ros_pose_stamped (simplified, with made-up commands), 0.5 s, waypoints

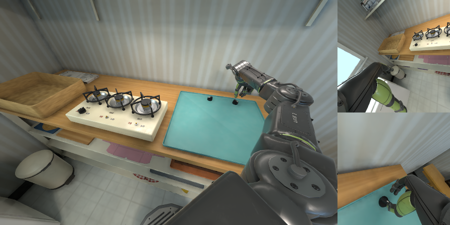R 380 -771 931, -1 0 -100, -24 -97 0, 27, tips 15 26 124, 23 68 125, 6 68 125, -10 40 66, -21 39 59. L 303 386 1289, 0 0 -100, -100 0 0, 96, tips 15 12 123, 21 -106 124, 4 -106 125, -13 -107 122, -28 -104 102. Base. Head -32 43. Camera 91 -45 1359, 62 -38 -68, -52 -85 0
right_pose: {position: {x: 0.3803, y: -0.7715, z: 0.9315}, orientation: {x: -0.992, y: 0.123, z: 0.004, w: 0.001}}
right_gripper: {position: 0.0268}
right_thumb: {thumb_x: 0.0148, thumb_y: 0.0260, thumb_z: 0.1243}
right_index: {index_x: 0.0234, index_y: 0.0679, index_z: 0.1251}
right_middle: {middle_x: 0.0065, middle_y: 0.0678, middle_z: 0.1250}
right_ring: {ring_x: -0.0101, ring_y: 0.0403, ring_z: 0.0660}
right_little: {little_x: -0.0211, little_y: 0.0389, little_z: 0.0595}
left_pose: {position: {x: 0.3030, y: 0.3865, z: 1.2894}, orientation: {x: 0.707, y: -0.707, z: 0.000, w: 0.000}}
left_gripper: {position: 0.0960}
left_thumb: {thumb_x: 0.0150, thumb_y: 0.0120, thumb_z: 0.1231}
left_index: {index_x: 0.0211, index_y: -0.1056, index_z: 0.1242}
left_middle: {middle_x: 0.0040, middle_y: -0.1062, middle_z: 0.1253}
left_ring: {ring_x: -0.0126, ring_y: -0.1069, ring_z: 0.1215}
left_little: {little_x: -0.0281, little_y: -0.1044, little_z: 0.1022}
base: {forward: 0.0000, left: 0.0000, turn_left: 0.000}
head: {pan: -0.550, tilt: 0.750}

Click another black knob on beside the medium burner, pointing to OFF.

right_pose: {position: {x: 0.3802, y: -0.7685, z: 0.9092}, orientation: {x: -0.995, y: 0.102, z: 0.002, w: -0.005}}
right_gripper: {position: 0.0169}
right_thumb: {thumb_x: 0.0153, thumb_y: 0.0320, thumb_z: 0.1233}
right_index: {index_x: 0.0235, index_y: 0.0664, index_z: 0.1246}
right_middle: {middle_x: 0.0065, middle_y: 0.0658, middle_z: 0.1245}
right_ring: {ring_x: -0.0100, ring_y: 0.0403, ring_z: 0.0645}
right_little: {little_x: -0.0207, little_y: 0.0389, little_z: 0.0595}
left_pose: {position: {x: 0.3031, y: 0.3866, z: 1.2894}, orientation: {x: 0.707, y: -0.707, z: 0.000, w: 0.001}}
